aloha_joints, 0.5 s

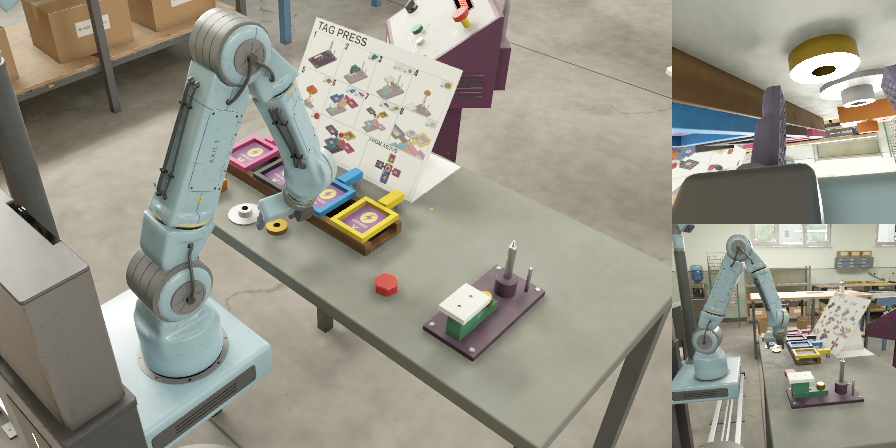R joints 5 19 0 141 58 38 28, 398 71 31, 13 50 -86, -97 25 0, 61. Torso joints 454. Base. Camera -394 -836 952, 56 55 -62, 70 -72 0
[0.080, 0.327, 0.002, 2.464, 1.005, 0.670, 0.493, 0.85, 0.454, 0.000, 0.000, 0.000]

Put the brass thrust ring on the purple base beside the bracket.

[0.095, 0.368, 0.022, 2.488, 1.108, 0.636, 0.393, 0.71, 0.454, 0.000, 0.000, 0.000]
